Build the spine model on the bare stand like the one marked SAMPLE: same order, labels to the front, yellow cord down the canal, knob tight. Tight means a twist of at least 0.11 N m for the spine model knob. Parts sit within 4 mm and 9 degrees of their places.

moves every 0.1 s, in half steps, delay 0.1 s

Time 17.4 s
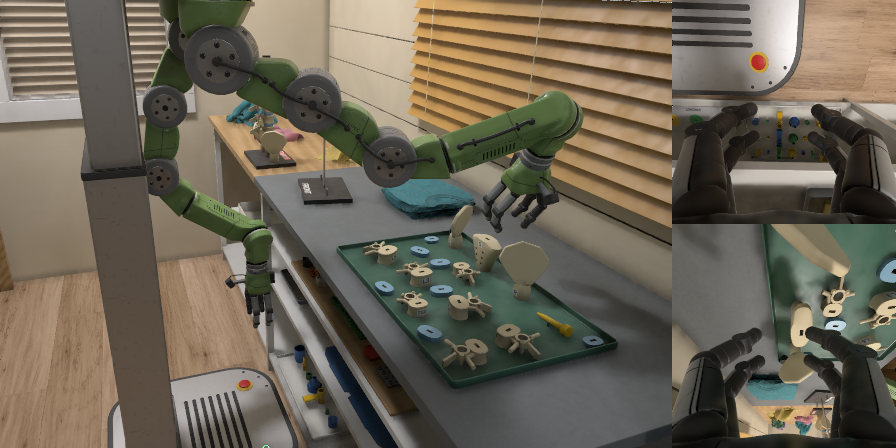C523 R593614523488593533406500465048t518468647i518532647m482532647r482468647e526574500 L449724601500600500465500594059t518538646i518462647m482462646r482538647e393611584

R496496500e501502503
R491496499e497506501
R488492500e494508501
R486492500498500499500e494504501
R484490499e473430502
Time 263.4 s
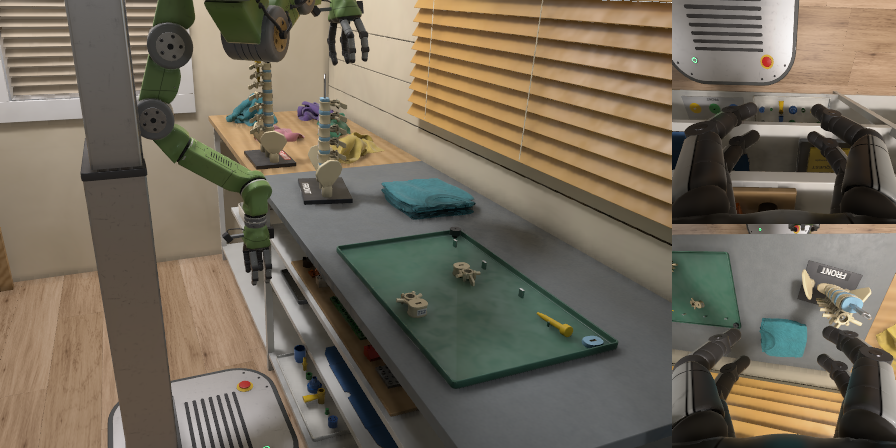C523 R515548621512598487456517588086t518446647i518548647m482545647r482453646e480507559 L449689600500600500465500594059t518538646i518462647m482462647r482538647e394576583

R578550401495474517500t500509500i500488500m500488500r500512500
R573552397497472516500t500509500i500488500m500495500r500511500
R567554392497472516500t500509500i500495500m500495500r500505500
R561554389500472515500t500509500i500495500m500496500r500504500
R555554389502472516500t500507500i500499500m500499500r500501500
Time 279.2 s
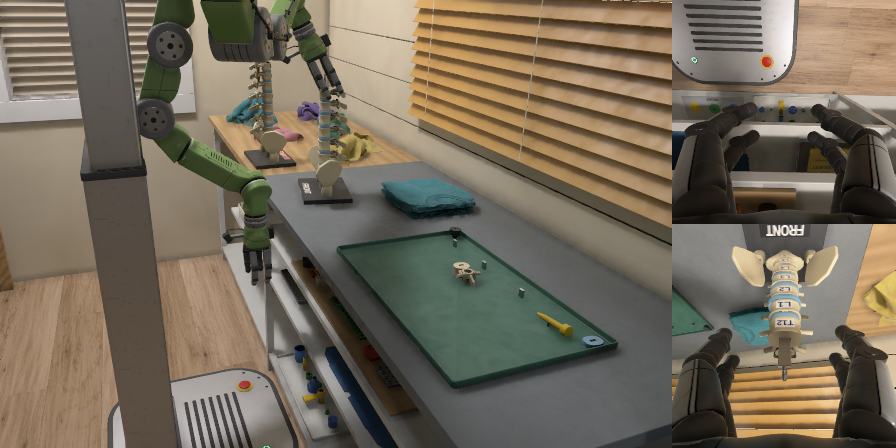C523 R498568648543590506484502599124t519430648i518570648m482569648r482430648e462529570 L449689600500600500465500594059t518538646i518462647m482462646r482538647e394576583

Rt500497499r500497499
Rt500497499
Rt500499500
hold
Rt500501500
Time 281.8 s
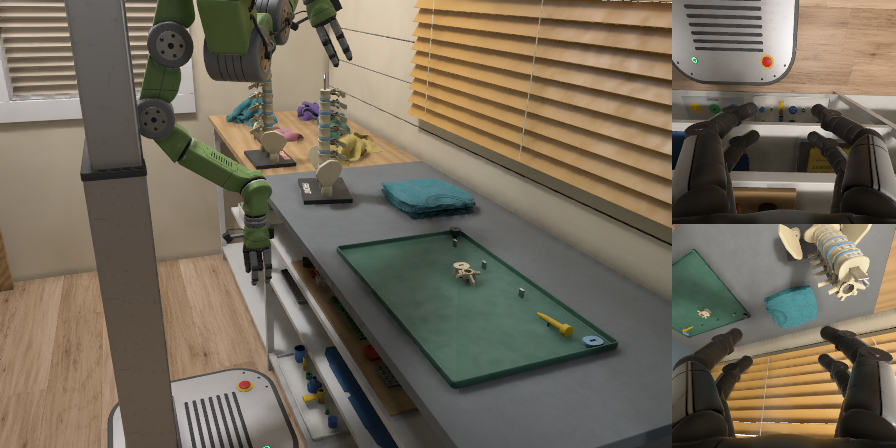C523 R514544618546588493507504600083t518448647i518547646m482548647r482454646e468520554 L449689600500600500465500594059t518538646i518462647m482462647r482538647e394575583

R602494407497522497500t500505500i500495500m500495500r500505500
R599498403497522497500t500505500i500495500m500495500r500505500
R598498401497524497500t500505500i500495500m500495500r500505500
R594502399495524498500t500504500i500495500m500495500r500505500
R590506398496524498500t500504500i500495500m500495500r500505500
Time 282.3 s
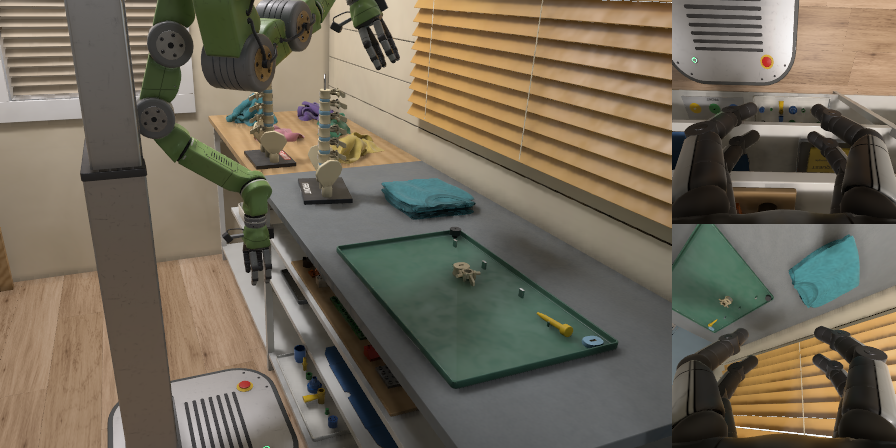C523 R540543593546587482527506596069t518455647i518540646m482541647r482461646e478522544 L449689600500600500465500594059t518538646i518462647m482462647r482538647e394575583

R588508394497524497500t500505500i500495500m500495500r500505500
R584512393497524497500t500505500i500495500m500495500r500505500e535516461
R580514391497524497500t500505500i500495500m500495500r500505500e532512462
R578518390497524497500t500505500i500495500m500495500r500505500
R575522389499524497500t500505500i500495500m500495500r500505500
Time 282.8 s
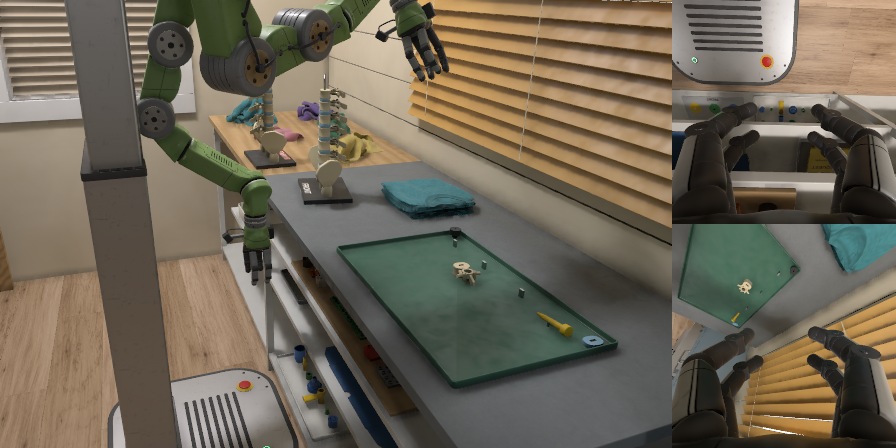C523 R563547565542586471547507588055t518462647i518533646m482534647r482468646e488526533 L449689600500600500465500594059t518538646i518462647m482462646r482538647e394575583

R572524390499524497500t500505500i500495500m500495500r500505500
R570528389499524497500t500505500i500495500m500495500r500505500
R568530390499524497500t500505500i500495500m500495500r500505500
R565534386499522497500t500505500i500495500m500495500r500505500e534520462
R562536387500522496500t500505500i500495500m500495500r500505500e533516460
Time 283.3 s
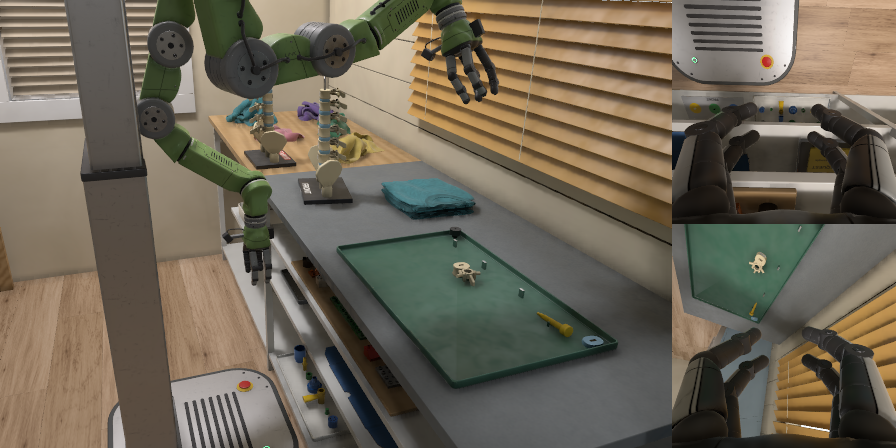C523 R582555536535586462565507576040t518470647i518526646m482527647r482475646e498532524 L449689600500600500465500594059t518538646i518462647m482462646r482538647e394575583

R559540386500522496500t500506500i500495500m500495500r500505500e535520461 Le498502499
R557540385502522496500t500505500i500495500m500495500r500505500
R555542384502522496500t500505500i500495500m500495500r500505500
R552546385502522496500t500505500i500495500m500495500r500505500
R548546386500520496500t500505500i500495500m500495500r500505500
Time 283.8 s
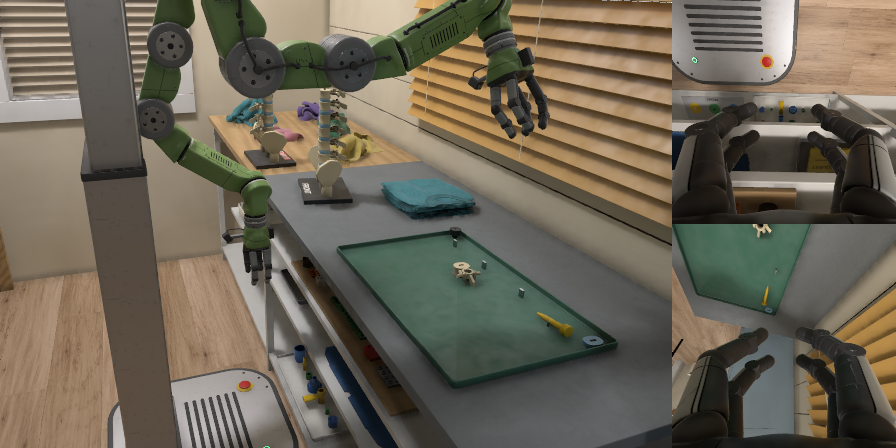C523 R597567505528585456580505560025t518478647i518519646m482520647r482482646e508536513 L449689600500600500465500594059t518538646i518462647m482462647r482538647e394576583

R544546384500520496500t500505500i500495500m500495500r500505500
R542548383502520496500t500505500i500495500m500495500r500505500
R540548384502518496500t500505500i500495500m500495500r500505500
R538550383500518496500t500505500i500495500m500495500r500505500
R533550384500518496500t500505500i500495500m500495500r500505500
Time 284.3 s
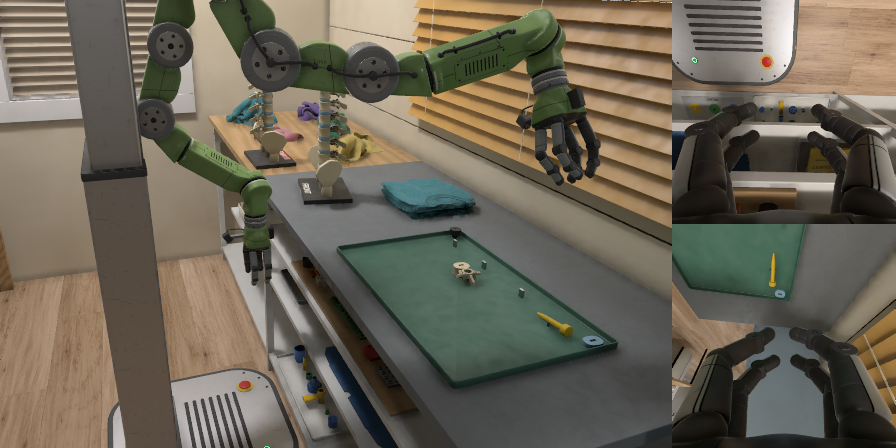C523 R608579477522585452589503546012t518485647i518513647m482514647r482489647e519537501 L449689600500600500465500594059t518538646i518462647m482462646r482538647e394576583

R529544395502516495500t500505500i500495500m500495500r500505500e533478453
R523538412502512495500t500505500i500495500m500494500r500505500
R514526438500508496500t500505500i500495500m500494500
R508514462499504497500t500505500
R503504484501502498500t500504498i500494497m500493497r500507497
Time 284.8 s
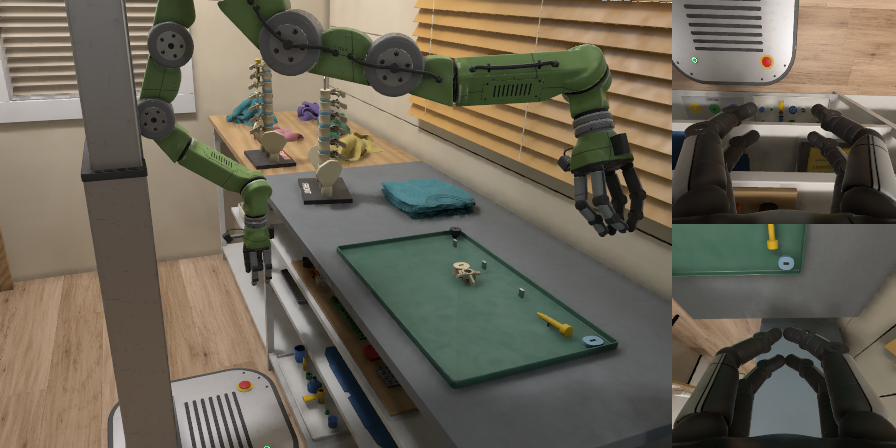C523 R614589453517585451594501535000t518492647i518506647m482507648r482494647e526531491 L449689600500600500465500594059t518538646i518462647m482462646r482538647e394576583

R499500497t500514493i500480489m500479489r500521489
Rt500509496i500487494m500486494r500514494
Rt500504498i500494498m500493497r500507497
Rt500503499i500495499m500494498r500506498
Ri500495498m500494497r500506497
R497496503t500503498m500494497r500506497
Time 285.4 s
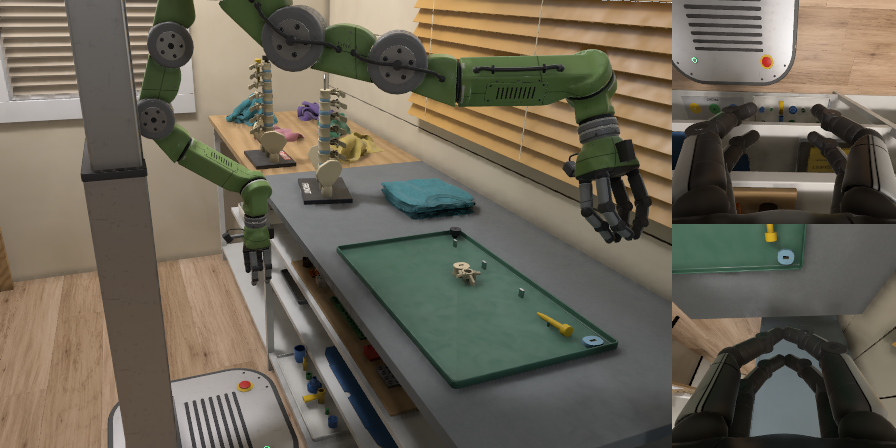C523 R615590452518585451594500534000t518493647i518505647m482506647r482494647e527531491 L449689600500600500465500594059t518538646i518462647m482462646r482538647e394576583

R498496505t500503498
Rm500494497r500505497
Rm500495497
hold
Ri500496498
R496500500m500495498r500505498
R496508500e499510502 L497510501e502510501
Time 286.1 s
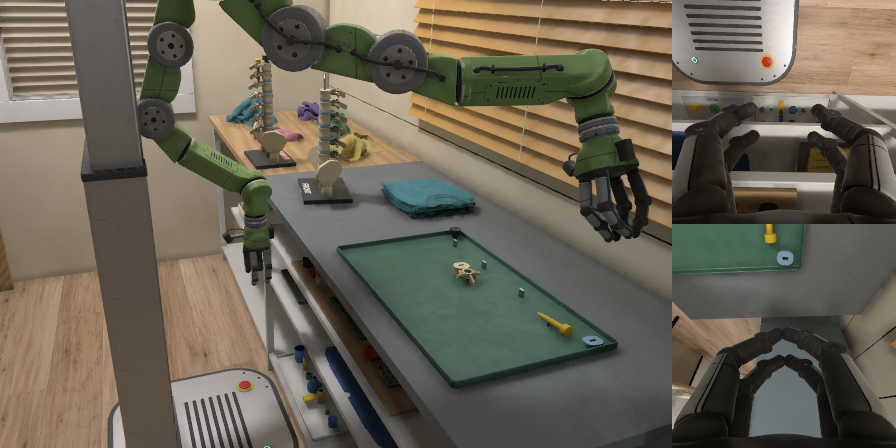C523 R615590453518585451594500534000t518492646i518505646m482507646r482494646e527531491 L449689600500600500465500594059t518538646i518462647m482462646r482538647e394576583

R497520501t500503499e499522502 L499522502e502524501
R497534503m500495498e501536503 L500536500e500538500
R499544502e501542503 L500546500e502544501
R497554501i500496498r500504498e502546501 L498556499e507546503
R497546501e502542501 L497550501e505544502
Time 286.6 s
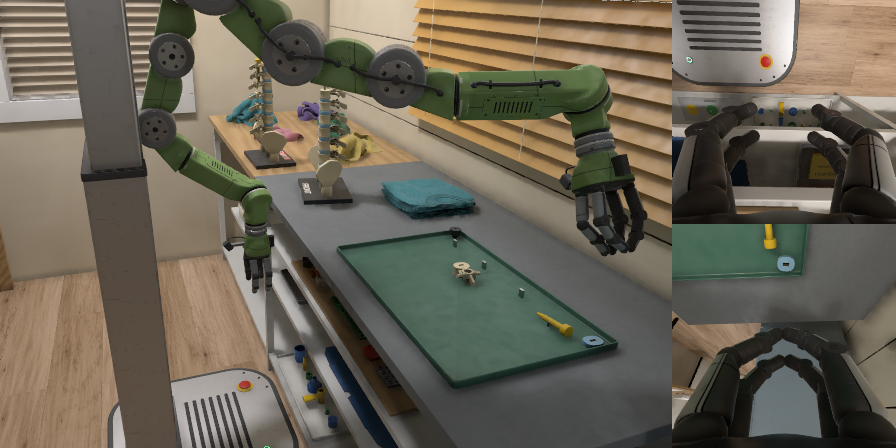C523 R615599453518585451594500534000t518492647i518505646m482507646r482494646e527540491 L449698600500600500465500594059t518538646i518462647m482462646r482538647e395585583

R496544500m500496498e500542500 L497546501e504544502
R497540501e500542500 L499542502e502544501
R497540501t500502498e502542501 L500540500e500544500
R497538501e502542501 L500540500e500544500
R497540501e500542500 L498544499e502544501
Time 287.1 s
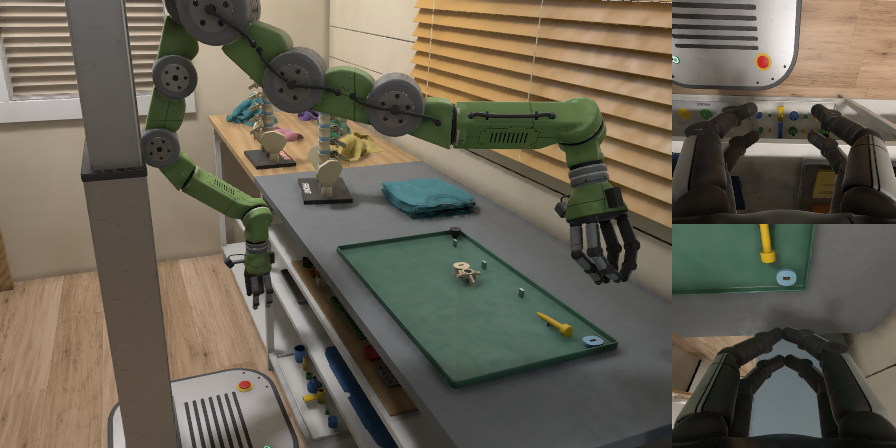C523 R615611453518585451594500534000t518492646i518505646m482507646r482494646e527552491 L449710600500600500465500594059t518538646i518462647m482462647r482538647e395597583

R497538501e500542500 L499542502e500542500
R497538501t500503499e500542500 L499540502e500542500
R497540501e500542500 L499540502e500542500
R497540501e502540501 L498542499e500542500
R497532501e500538500 L498536499e496542498
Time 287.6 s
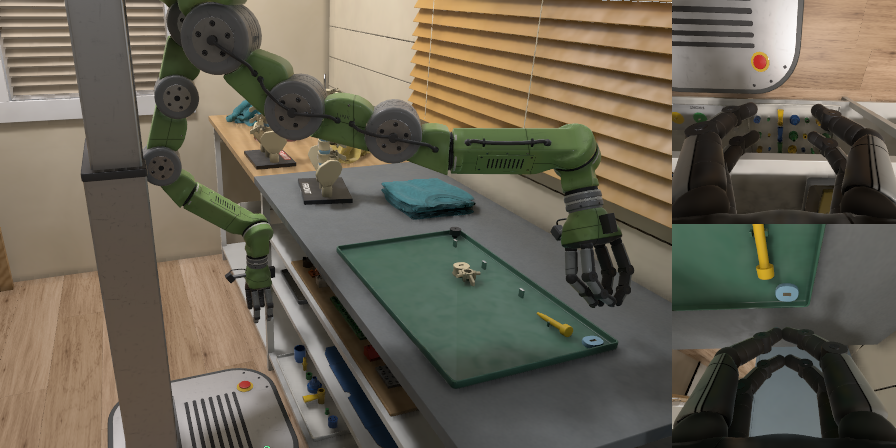C523 R615622453518585451594500534000t518492646i518505646m482507646r482494646e527563491 L449721600500600500465500594059t518538646i518462647m482462647r482538647e395608583

R497520501i500497499e499534502 L498524499e492534499
Re500518500 Le495518498
Rr500503498
hold
R497500501
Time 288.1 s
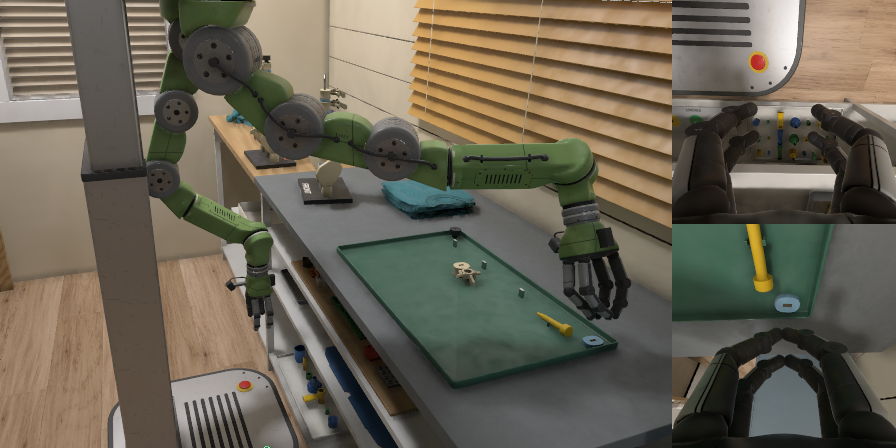C523 R615626453518585451594500534000t518492646i518505646m482507646r482494646e527568491 L449725600500600500465500594059t518538646i518462647m482462647r482538647e394612583

hold
Rm500497498
R497502501
R497504501
R498508499
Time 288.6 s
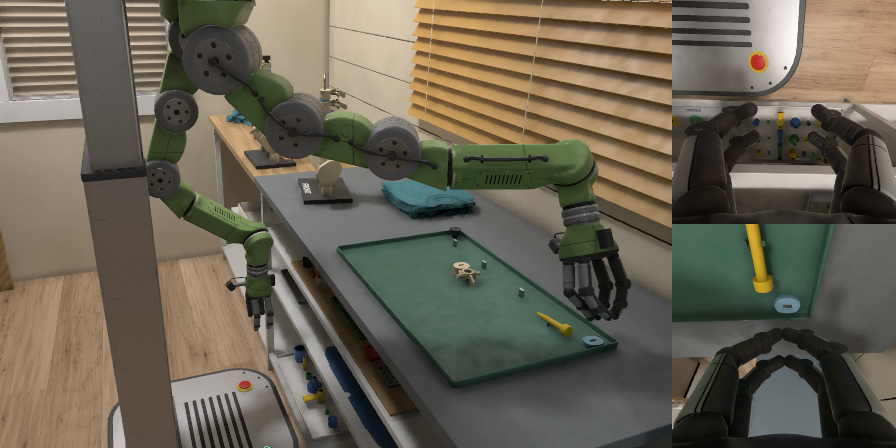C523 R615627453518585451594500534000t518492646i518505646m482507646r482494646e527568491 L449725600500600500465500594059t518538646i518462647m482462647r482538647e394612583

R496510498498498499500
R496508500
R497506501
hold
hold
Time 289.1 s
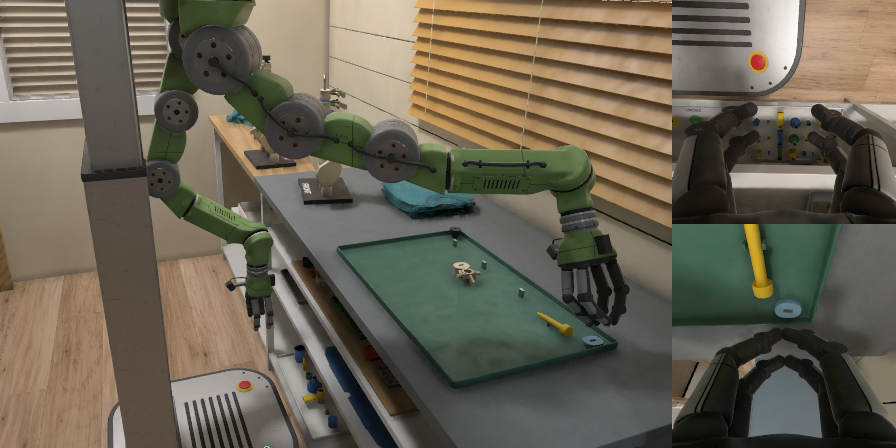C523 R615629452518585450594500535000t518492646i518505646m482507646r482494646e527569491 L449725600500600500465500594059t518538646i518462647m482462646r482538647e394612583

hold
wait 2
R497510501
R497522501
R500532500t500502499
R501532498
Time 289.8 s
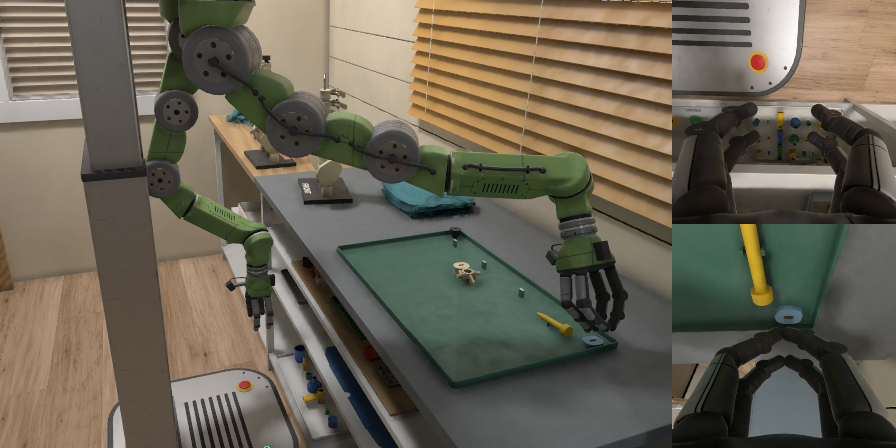C523 R615634452518585450594500535000t518492646i518505646m482507646r482494646e527569491 L449726600500600500465500594059t518538646i518462647m482462646r482538647e394612583

R498524499
R496512500
R487506499t500507497i500490495m500489495r500510495
R477506497t500518490i500474483m500474484r500526484
R463506495t500527482i500462469m500462470r500538470
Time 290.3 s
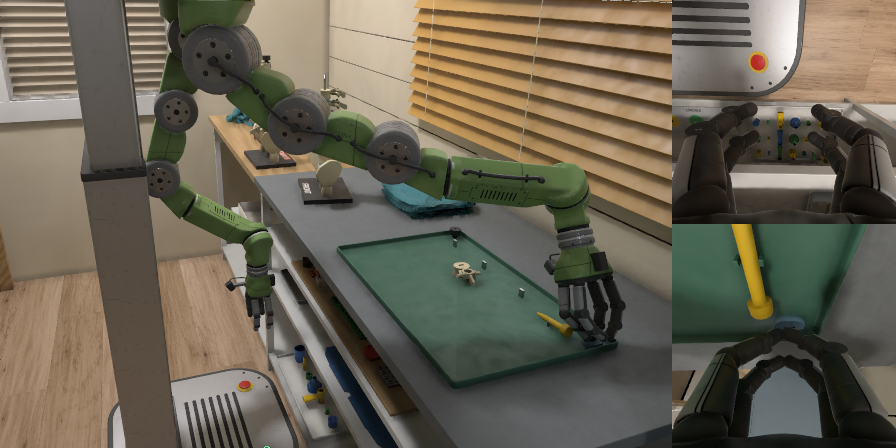C523 R613637452519585450594500535000t518494644i518504645m482505645r482495645e526572491 L449726600500600500465500594059t518538646i518462647m482462646r482538647e394612583

R453504493t501524483i500465471m500465472r500536472
R447504492t501526482i500462469m500462470r500538470
R447502492t501497503i500505502m500503503r500497503
R448502490t500496503m500502503r500498503
R449502491t500497503m500501502r500499502
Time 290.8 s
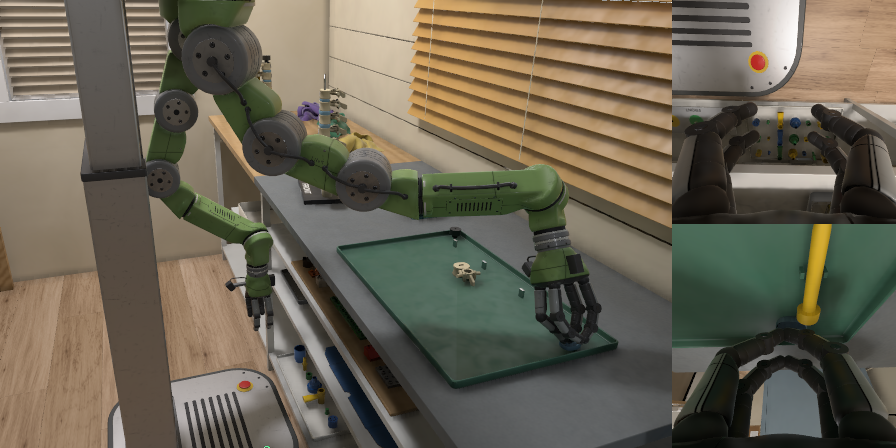C523 R600637449519585451594499535000t518492646i518508646m482508647r482493647e513584491 L449726600500600500465500594059t518538646i518462647m482462647r482538647e394612583

R449502491t500501499i500494497m500495497r500505497
R448502490t500514492i500476487m500477486r500523486
R448502490t500525483i500463474m500464473r500536473e456518500 Le501500498
R451500492t500527482i500461470m500461470r500539470
R461496494
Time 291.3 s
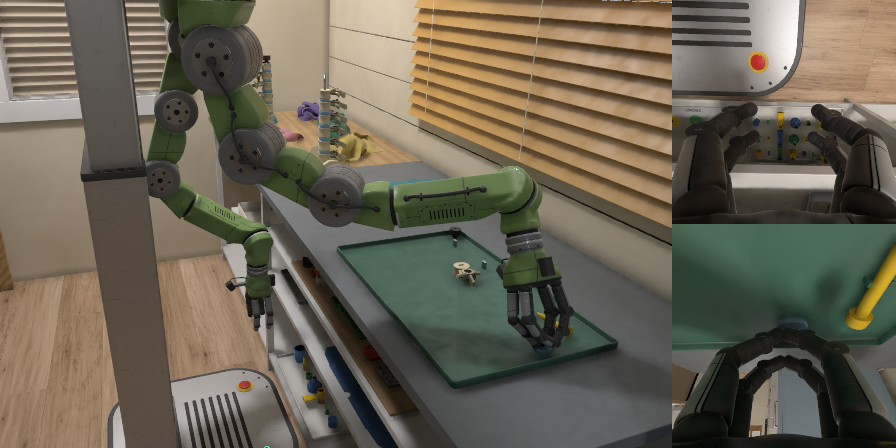C523 R589637447519585451594500535000t518493645i518505645m482505645r482496645e501591491 L449726600500600500465500594059t518538646i518462647m482462646r482538647e394612583

R476486496t500528482i500461470
R487466499t500526483i500463473m500464474r500535474
R494450499t500520488i500470481m500471482r500528482
R496450500t500514493i500478488m500479489r500520489
R497462501t500513493i500480489m500481490r500519490
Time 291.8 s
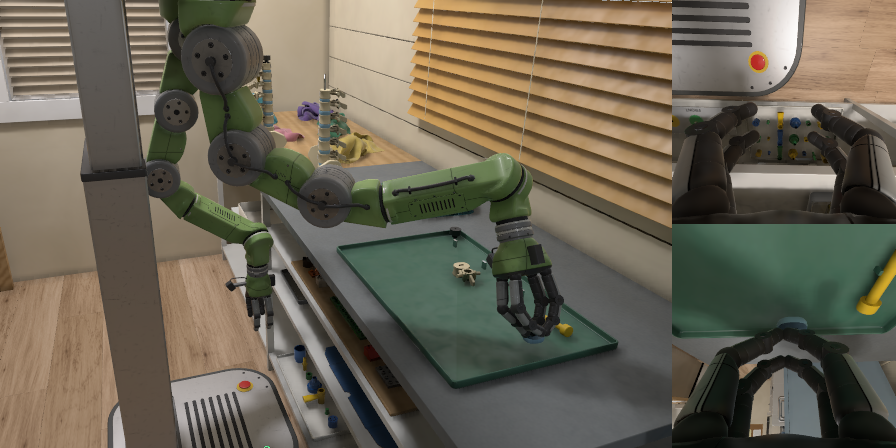C523 R585629447519585451594500535000t518493645i518505646m482505645r482496645e499590490 L449726600500600500465500594059t518538646i518462647m482462647r482538647e394612583

R499478502t500512494i500481490m500481491r500518491
Rm500481490
Rr500519490
R498498499
hold
hold
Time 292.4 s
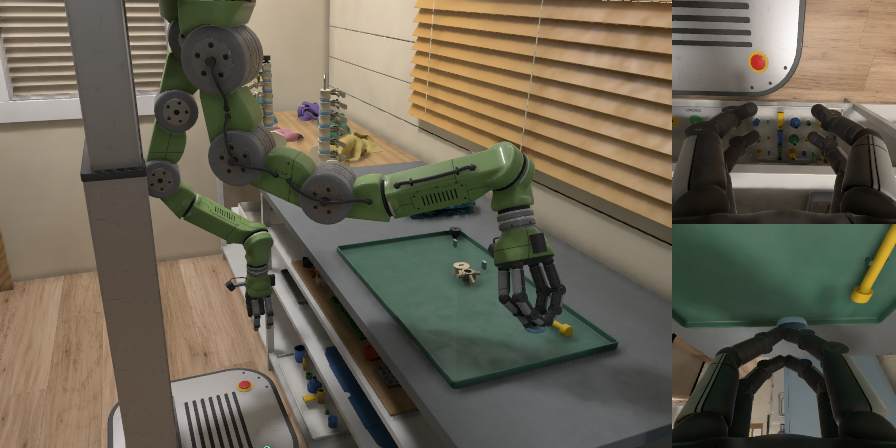C523 R586627447518585450594500535000t518493645i518505646m482506645r482495645e500589490 L449726600500600500465500594059t518538646i518462647m482462647r482538647e394612583

hold
R497508501
R497518501
R497532501
R497538501
R498536499
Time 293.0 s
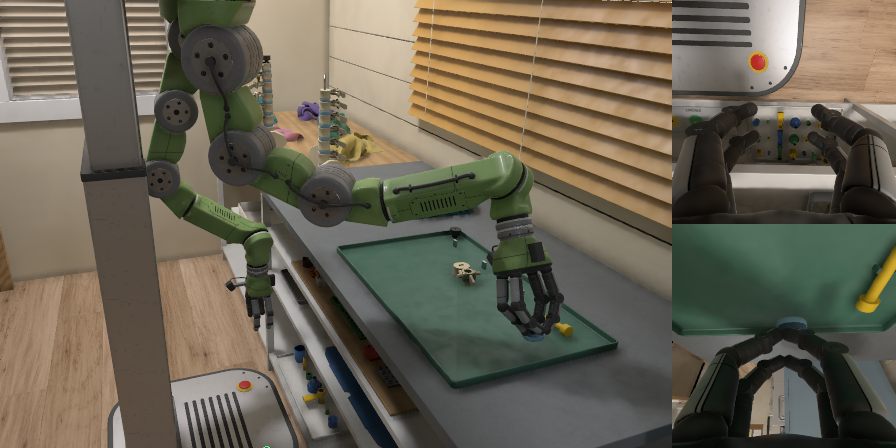C523 R585633447518585450594500535000t518493645i518505646m482506645r482495645e499591491 L449726600500600500465500594059t518538646i518462647m482462646r482538647e394612583

R498528499501500498500
R497516501
R497508501
R499502502t500507496i500488493m500488493r500512493
Rt500498500i500501499m500500499r500499499
